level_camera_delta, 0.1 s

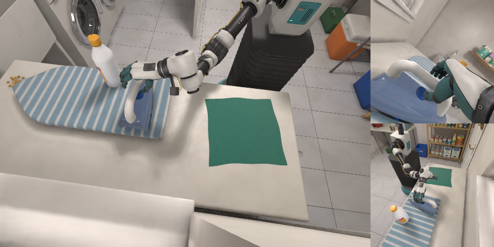R -176 541 409, -50 87 1, -87 -50 1, 52, tips 15 13 124, 20 81 126, 4 80 125, -12 80 121, -28 83 109. Camera 709, 3 90 44, 100 -3 0

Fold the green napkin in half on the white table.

R503495500500500500501t500499500i500500500m500500500r500500500
